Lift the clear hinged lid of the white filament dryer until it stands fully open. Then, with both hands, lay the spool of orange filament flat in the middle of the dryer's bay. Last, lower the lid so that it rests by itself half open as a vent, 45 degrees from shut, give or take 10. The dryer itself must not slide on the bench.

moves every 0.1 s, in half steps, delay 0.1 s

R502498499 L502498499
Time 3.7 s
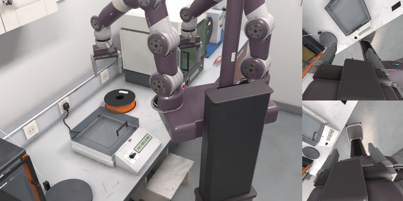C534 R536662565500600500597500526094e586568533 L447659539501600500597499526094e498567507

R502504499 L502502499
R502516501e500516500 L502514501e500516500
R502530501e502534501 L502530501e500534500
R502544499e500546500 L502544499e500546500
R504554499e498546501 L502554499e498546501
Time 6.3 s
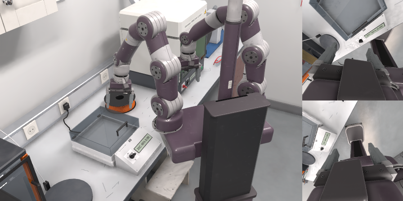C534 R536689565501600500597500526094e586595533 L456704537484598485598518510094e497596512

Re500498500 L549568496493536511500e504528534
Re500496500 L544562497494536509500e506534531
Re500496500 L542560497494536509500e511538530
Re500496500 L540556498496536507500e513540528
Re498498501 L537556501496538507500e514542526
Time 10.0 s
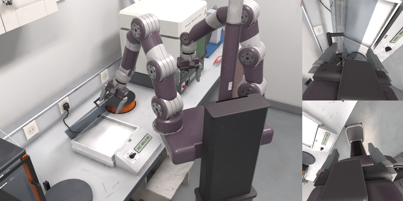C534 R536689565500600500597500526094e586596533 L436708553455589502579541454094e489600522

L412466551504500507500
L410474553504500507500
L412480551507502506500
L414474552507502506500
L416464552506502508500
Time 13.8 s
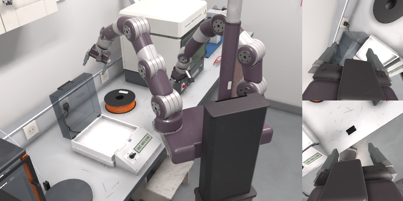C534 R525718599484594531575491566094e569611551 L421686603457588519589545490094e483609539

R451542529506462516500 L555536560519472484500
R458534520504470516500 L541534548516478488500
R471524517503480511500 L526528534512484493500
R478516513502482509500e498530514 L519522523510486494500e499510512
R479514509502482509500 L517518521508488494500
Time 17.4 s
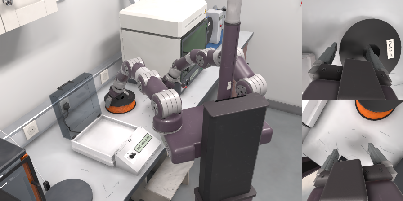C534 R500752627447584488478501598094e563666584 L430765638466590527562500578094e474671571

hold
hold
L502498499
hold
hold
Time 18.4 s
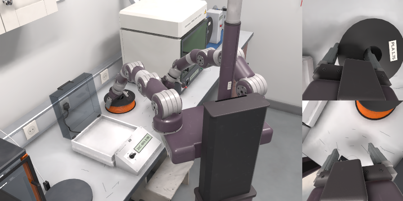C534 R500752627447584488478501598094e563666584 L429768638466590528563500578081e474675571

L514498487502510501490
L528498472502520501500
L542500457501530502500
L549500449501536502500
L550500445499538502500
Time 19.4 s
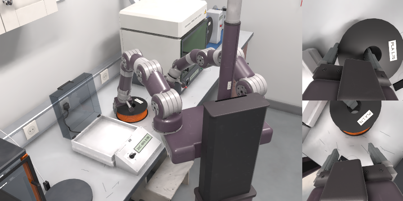C534 R500752627447584487478501598094e563666584 L447767618485590542593499536081e473655563

L518502472
L505502487501506502500
hold
hold
R483516494
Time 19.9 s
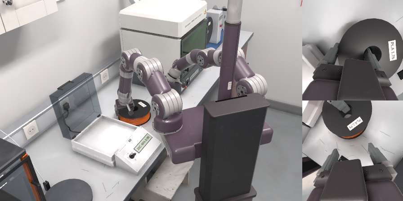C534 R500752627447584488478501598094e563666584 L449767614488590543596499529081e472653561

R466536489
R455550484
R456554486
R464548488
R473538491
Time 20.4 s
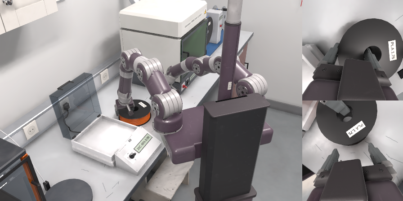C534 R490764624448584487478501597094e557680584 L450767614489590543596498528081e472653561

R483526494
R488520497
R494510498
hold
hold
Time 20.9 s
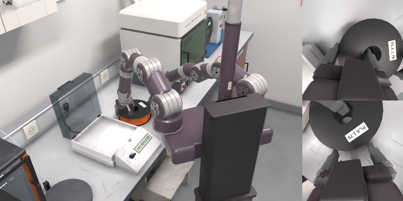C534 R487769623448584487478501598094e555685583 L450767614489590543596498528081e472653561

hold
R495498497500500500466
R488500497
R486498496e490502499
R483492502e488494499 L502502501
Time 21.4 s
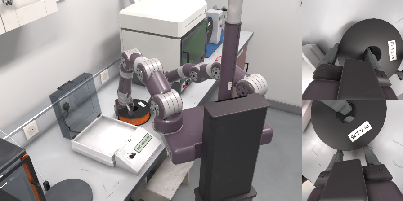C534 R487769623448584487477501597061e554686583 L448767614487590543595499531081e472653561

R484478500e490480497 L504490499
R485460500 L506474500
R486446498 L508456500
R490438497 L513450497
R492438498 L515450498
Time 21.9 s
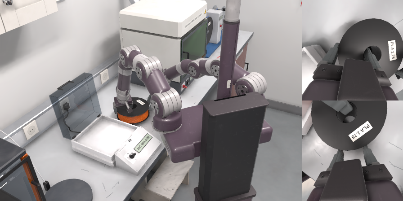C534 R485764623449585487477501597061e553680583 L447762614487590542595499531080e472649561

R492448500 L515458500
R489464501 L510474501
R487478501
L510496501
hold
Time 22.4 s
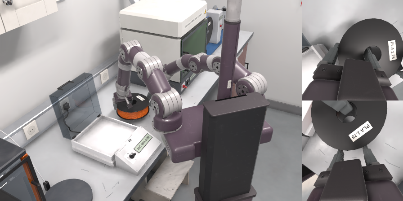C534 R486757623449585487477501597061e553673583 L447756614487590542595499531080e472642560

hold
R485464486501502504500 L506476485
R477444471499500504500 L498456468499504504500
R466424456499498504500 L488434449499500504500
R459416444498496506500 L484426436499500504500
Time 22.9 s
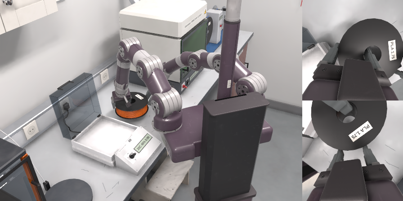C534 R484752619450585486475501597062e553668581 L446750610487590542595499532080e472638558

R453414436498496506500 L477426428499500504500
R450424429497498505500 L473436423499500504500
R442442423497498505500 L466454415499498504500
R437460417498496506500 L462474409499498504500
R435474415499496504500 L460486407499498504500
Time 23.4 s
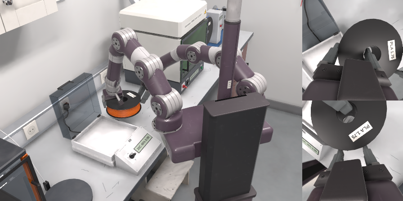C534 R474737601450585483470501595062e548653572 L436735590485590541593498537080e468622544

R433480414498494506500 L459494404498496506500
R435484415498492506500 L462498401497494505500
R435486415498490506500 L464500400497492505500
R437496415498490506500 L466508400497492505500
R441506418498492506500 L469520405497492505500
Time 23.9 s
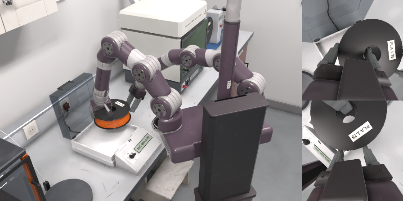C534 R460737579453586478461502592062e540653562 L423735565481590540589498546080e460619529

R451512434498494506500 L478528424497496503500
R461514451 L487530445497498503500
R474504474 L499518473
R485492488498502508500 L507506489
hold
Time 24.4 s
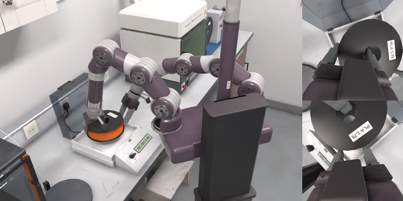C534 R452744567454585476456502590061e534660556 L416742551479590539586498551080e453624520

R490480497
R490484497 L511500499
R488496497503502505500 L511514499499504504500
R488512497 L509528498501504504500
R490522499502502507500 L509538498501504504500
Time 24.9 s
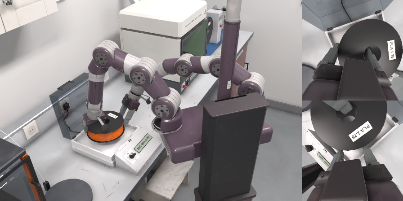C534 R452746567454586476456501590061e534660556 L417744551479590539586498551080e452625520

R490524499502502507500 L511540499501504504500
R492520498 L511534499
R492510498 L511526499
R494504498 L511518499
R494500498 L511516499499504504500
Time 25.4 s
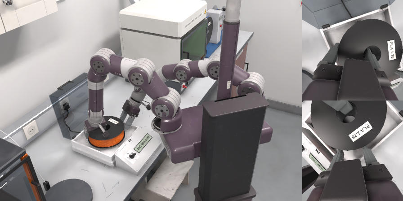C534 R452755567453585478456500590061e533667555 L417753551479589541586498551080e449634520

R494492500 L509508498
R492486500
hold
hold
R498486501499502504533 L508498500497504505514
R503486505
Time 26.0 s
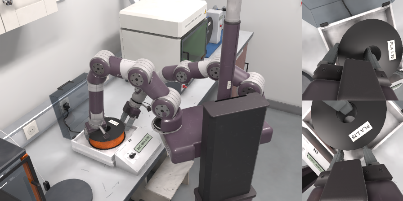C534 R453756567453585478456499590061e533669556 L417755551479589541586497551080e448636520

R509488504499502504500 L504498499
R515492504 L501492496499502504500
R523474508 L508472486
R532452511 L515448475
R538438512 L518434470
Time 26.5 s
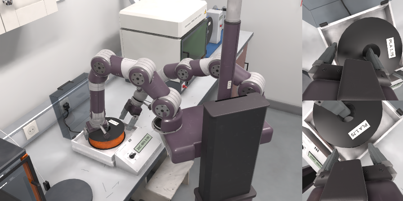C534 R455753569451584478457498590094e535665556 L418753550478589540587499549094e449634520

R538440512 L520438472
R525460509 L513460483
L506484493
hold
hold
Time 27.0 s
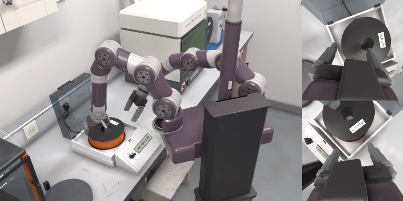C534 R461742571450584478457498590094e540654557 L421741545477589540587500549094e455624515

hold
hold
R507496498 L505494497
R507496498
R505496497
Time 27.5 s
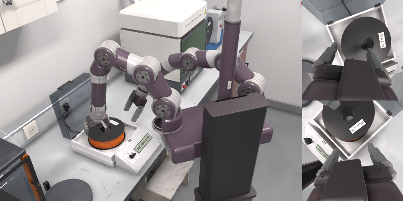C534 R461742571451584478457498590094e540654557 L421741545478589540587500549094e455623515

L502498499
hold
hold
R508498500501500498500 L482470491497500510466
R514496504501500496500 L460442486495500519500
R521496506503500495500 L444422483493500525500
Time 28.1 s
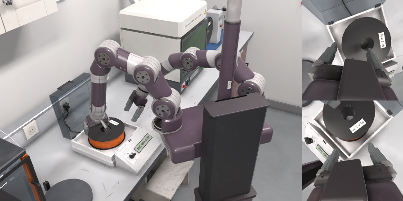C534 R462742572452585478457499590094e541653557 L418738544474588539587504549068e458620514

R527496507503500495500 L439414482491500527500
R531496508504500493500 L437410481489502528500
R530494510504500491500 L434408483488502530500
R532496511504500491500 L436406485488502530500
R534494511506502491500 L439404488487502528500
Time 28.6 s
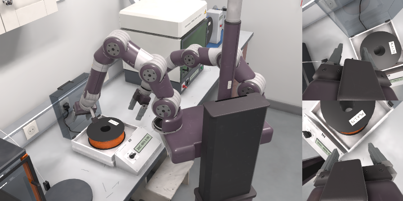C534 R468741574456588481457498590094e542649557 L403718540455583533584527547060e466611511

R536496512506500491500 L440402491484504529500
R537494510504500491500 L441402495482504528500
R535496509504500491500 L443402504480506528500
R534494511504500491500 L443404514479508525500
R532496511504500491500 L446414523477510523500
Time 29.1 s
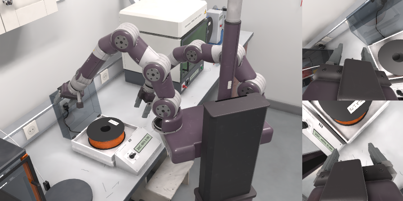C534 R477740577464592485457497590094e545644558 L386692539436573523575555536060e474604510

R531494508504500491500 L450424534477512519500
R531496506504500491500 L454434548475516516500
R533494509506500493500 L459444564474518514500
R535494509506502493500 L464456582474522512500
R534492511506502491500 L472470592473524507500
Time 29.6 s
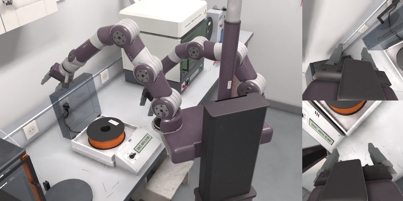C534 R484740579470595489457497590094e547640558 L374676550428567517570570515060e472603515

R535494509504500491500 L481486598474524506500
R535494509504500491500 L490500603476526504500
R533494509504500491500 L501510608479526503500
R531494508506500493500 L510516606479526501500
R526494505503500495500 L516518597482526499500
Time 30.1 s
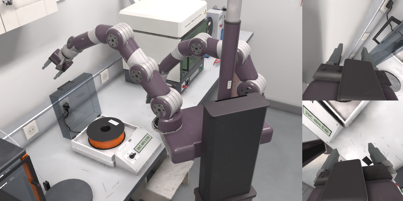C534 R492738582476597493457496590094e550636557 L370674576430569518567573483060e466612529

R522496504503500495500 L519518586484524500500
R514496502 L515514560488516499500
L507506527
L503498503
hold
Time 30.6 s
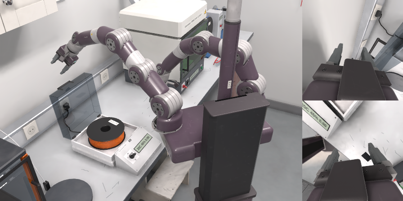C534 R496738584480598496457495590094e552634557 L372678595434572519563568463060e463621539

hold
hold
hold
R502500501 L500500500
R500500500
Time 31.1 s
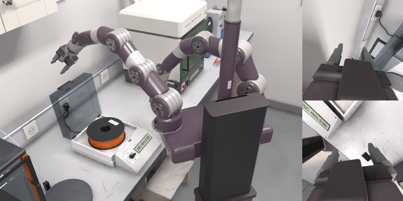C534 R496738584480598496457495590094e552635557 L373678595434572520563568463060e463620539

hold
hold
L502502499
L489528501
L472560505
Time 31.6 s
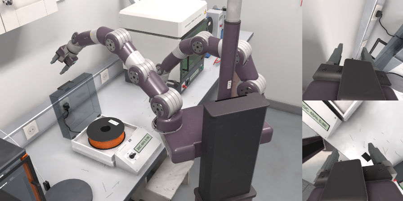C534 R496738584480598496457495590094e551635557 L372679595434572520563568463060e462621539

L456582509
L447588511
L450580510
L459566508
L486530496
